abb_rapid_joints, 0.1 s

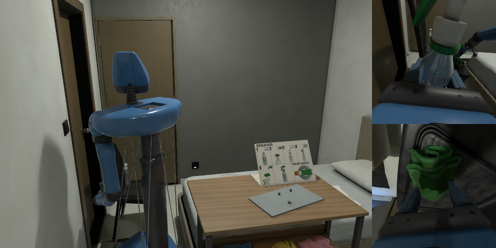R joints 51 5 59 15 -47 -41, 362 -504 495, 33 -12 -94, 33 95 -1, 70. L joints -16 -18 84 99 -45 66, 380 -30 676, 48 -86 -18, -87 -48 0, 56. Torso joints 572. Base. Camera -1222 1196 1735, 55 -79 -27, -82 -57 -2
T_ROB_R: MoveAbsJ [51.4,4.6,59.2,14.6,-46.9,-40.9], vmax, fine, tool0;
T_ROB_R: g_MoveTo 70.3;
T_ROB_L: MoveAbsJ [-15.5,-17.6,83.6,99.5,-45.3,66.1], vmax, fine, tool0;
T_ROB_L: g_MoveTo 56.5;
Set_torso [572.2];
Set_base [0.0,0.0,0.0];

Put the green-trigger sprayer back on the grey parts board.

T_ROB_R: MoveAbsJ [50.2,1.0,70.6,12.7,-54.3,-37.2], vmax, fine, tool0;
T_ROB_L: MoveAbsJ [-18.1,-17.4,94.0,89.7,-41.0,81.1], vmax, fine, tool0;
T_ROB_L: g_MoveTo 45.7;
Set_base [0.1,0.1,0.0];
